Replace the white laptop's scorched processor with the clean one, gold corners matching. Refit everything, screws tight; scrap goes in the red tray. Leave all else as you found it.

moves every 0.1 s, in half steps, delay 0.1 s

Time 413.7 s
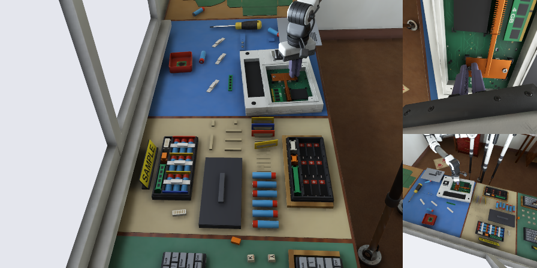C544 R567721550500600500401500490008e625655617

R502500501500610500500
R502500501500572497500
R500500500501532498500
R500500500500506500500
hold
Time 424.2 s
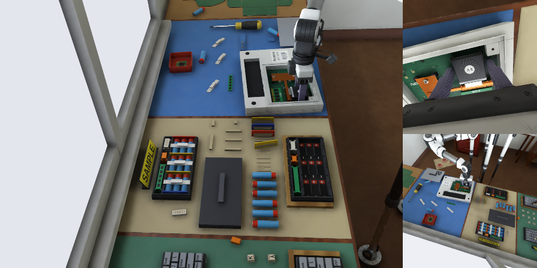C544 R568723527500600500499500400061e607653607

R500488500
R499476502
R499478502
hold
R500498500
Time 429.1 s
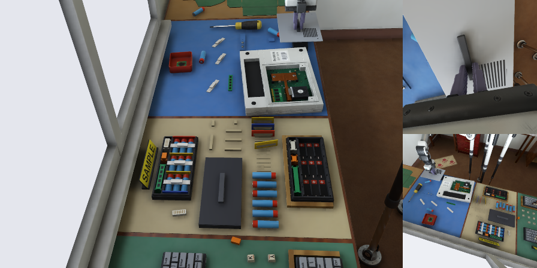C544 R579712611500600500600500493012e667643624

R467494379500498500500
R467498376e431506501
R467500376499498502500
R467500376
R467498376500496500500
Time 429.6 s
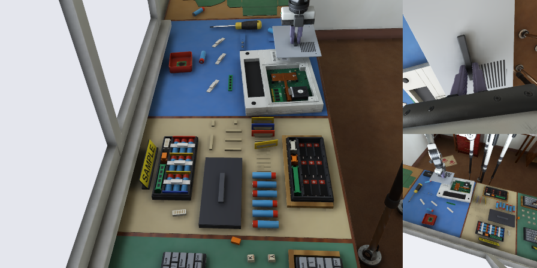C544 R571712581500600500600500495012e649643623

R467498376
R467500376
R469500377497498500500
R470502376
R470504382499498502500e397514453
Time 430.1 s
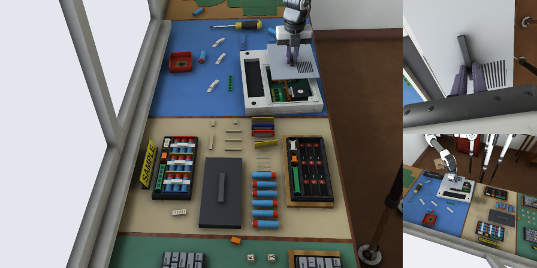C544 R563712550501600500600499497012e623643616

R476512402500498500500
R484522430
R492524464
R496520486499498502500
hold
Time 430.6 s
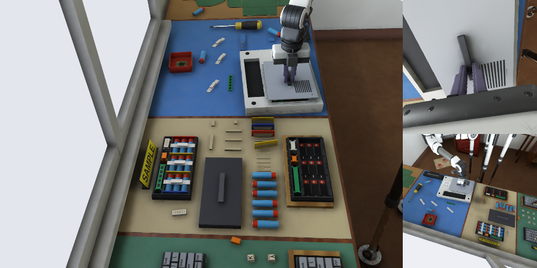C544 R559716535500600500600500498012e609647608

hold
hold
R499500502503500503500
R497500503505500504500
R497504503
R499506502
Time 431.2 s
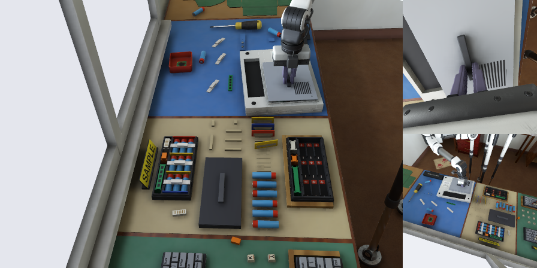C544 R559717535498600502600502499012e608647608

R501506498
R504502495
R503502497
R501504498498500499500
R500504500497500497500
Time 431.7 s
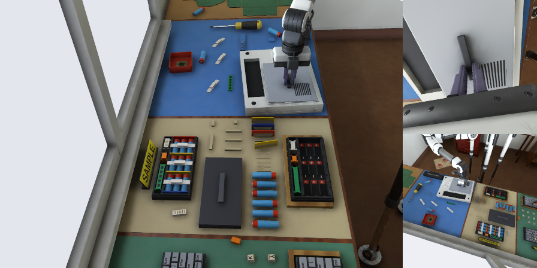C544 R559718535498600502600502499012e608647608

R502504501
R500504503498502499500
hold
hold
hold
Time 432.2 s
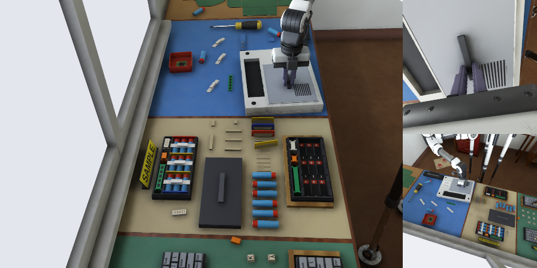C544 R559718535500600500600500499012e608648608

R500500500500500500500
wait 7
R500500500500500500510
R500500500500500500507
hold
hold
R500498500
R500488500
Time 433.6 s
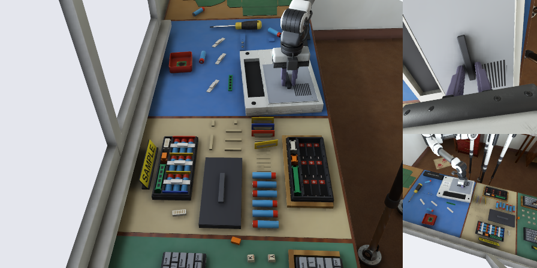C544 R559718535500600500600500499019e608648608

R500480500
hold
R500494500
hold
hold
R498498506500498500494
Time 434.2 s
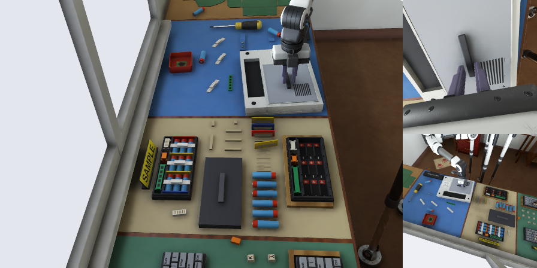C544 R559716535500600500600500499019e609646608

R489494525500488500500
R478488553500474500500
R466490582500460500500
R458496604500452500500
R454500614500448500500
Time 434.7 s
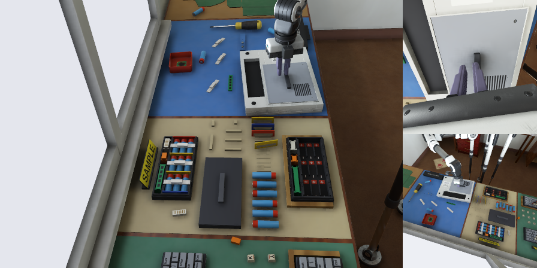C544 R553714549500600500597500523013e615645613

R453502615500448500500
R453500615501448498500
R453502615501448498500
R453500615500446500500
R454502617500446500500
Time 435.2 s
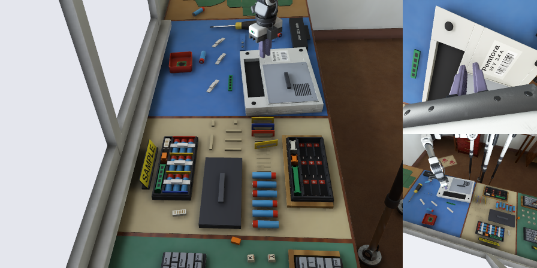C544 R541714578501600500578500563013e622646616

R454502617502448501500
R454502614502448501500
R454504614500448500500
R455508610500448500500e474520488
R463526592502452501500
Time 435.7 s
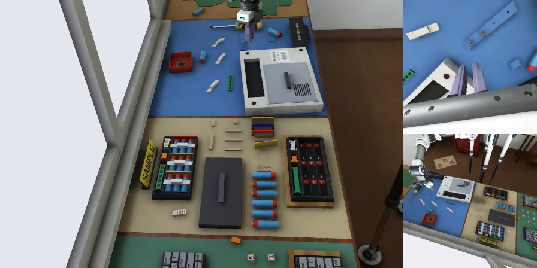C544 R530714607500600499543501590013e618648614

R471544567502460501500
R483548535503476500500
R494540513
R497520500
hold
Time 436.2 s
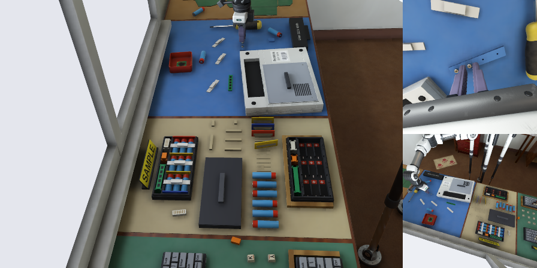C544 R526723616500600500526500597013e614654612

R500500497
hold
hold
R500504500
R501508498
R501512498
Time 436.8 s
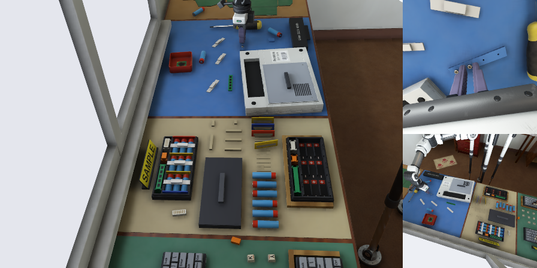C544 R526724616500600500526500597013e615654612

R501512498
hold
hold
hold
R500500500500500500487
hold
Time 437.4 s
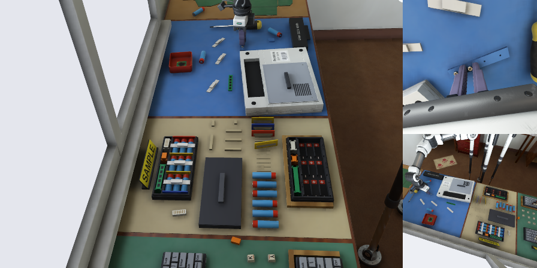C544 R526726616500600500526500597013e615655612

hold
hold
R500498500
R500488500500498500500
R500474497500496500500
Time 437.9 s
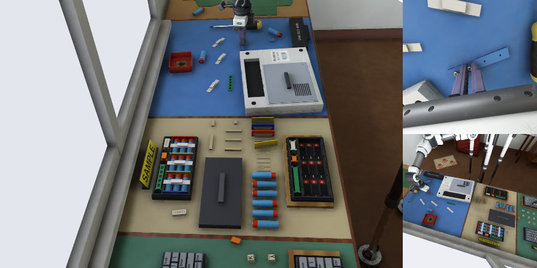C544 R526725616500600500526500597008e615655612

R507452485500488500500
R516440466500480500500
R531450437499470502500
R545470409499462502500
R552488391498458499500
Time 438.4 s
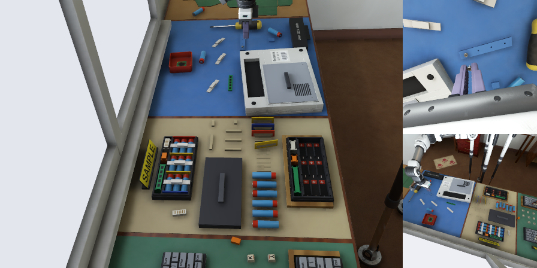C544 R532714604499600500506500600008e621648615

R553494387498458499500
R556500387498460499500
R556500387500460500500
R556500387500458500500
R554500386498458499500e496506499
